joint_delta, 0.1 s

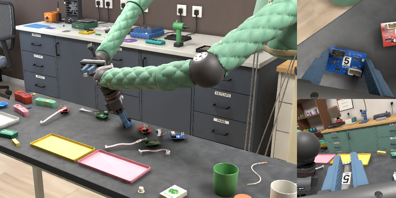R joints 85 36 -127 79 -123 -47 27, 917 -115 1000, 36 93 1, 93 -36 0, 16. L joints 61 23 -85 75 84 -93 -131, 762 50 819, -41 2 -91, 6 100 0, 59. Torso joints 836. Camera 942 1724 1521, -15 -93 -34, -99 16 0

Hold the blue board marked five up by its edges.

R500500500500500500500484 L510505503515507490513490
